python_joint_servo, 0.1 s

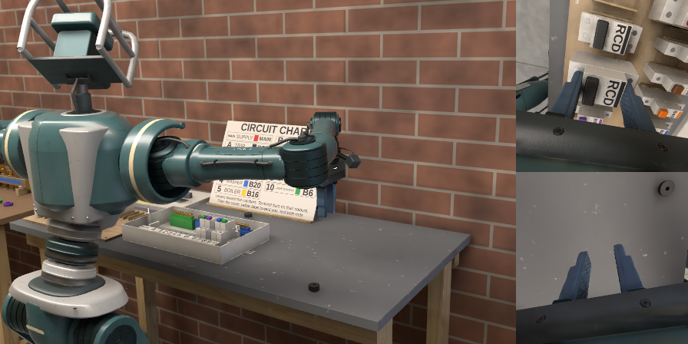R joints 117 83 -111 109 -85 95 -65, 381 -427 144, 0 0 -100, -100 0 0, 30. L joints 92 100 -90 122 -89 93 -68, 303 444 111, 0 0 -100, 100 -1 0, 44. Torso joints 402. Base. Camera -846 -1101 569, 79 57 -23, 57 -82 -3
right.servo_j([2.047, 1.452, -1.943, 1.896, -1.488, 1.652, -1.131])
right.gripper.move(0.030)
left.servo_j([1.609, 1.737, -1.564, 2.124, -1.554, 1.616, -1.195])
left.gripper.move(0.044)
torso.move(0.402)
base.move(0.000, 0.000, 0.000)

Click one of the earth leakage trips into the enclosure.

right.servo_j([2.043, 1.452, -1.945, 1.895, -1.490, 1.646, -1.132])
left.servo_j([1.687, 1.700, -1.499, 2.131, -1.484, 1.743, -1.145])
left.gripper.move(0.035)
torso.move(0.404)
